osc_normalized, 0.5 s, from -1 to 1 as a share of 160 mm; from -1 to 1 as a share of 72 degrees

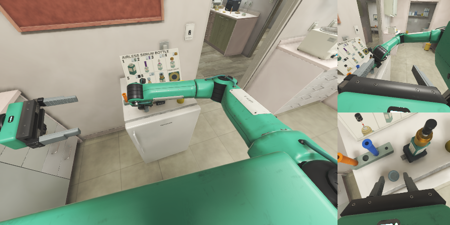R 612 23 823, 48 -9 -87, -17 -99 1, 55. L 383 209 1069, 26 -95 -19, -96 -24 -12, 110. Base. Camera 129 -15 1323, 62 -14 -77, -22 -98 0

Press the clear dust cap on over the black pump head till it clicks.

[0.054, -0.010, -0.208, 0.003, -0.007, 0.000, 0.15, 0.000, 0.000, 0.000, 0.000, 0.000, 0.000, -1.00, 0.000, 0.000, 0.000]
